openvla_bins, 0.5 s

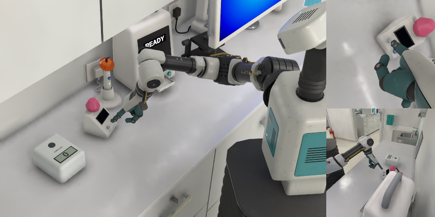R -71 39 1850, 33 62 71, -93 9 36, 0, tips 38 83 86, 27 145 95, 6 40 64, -10 36 60, -16 27 77. Camera 2140, 4 -76 -65

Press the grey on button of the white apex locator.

118 141 143 128 127 129 0 128 128 128 128 128 128 128 128 128 128 129 127 127 128 125
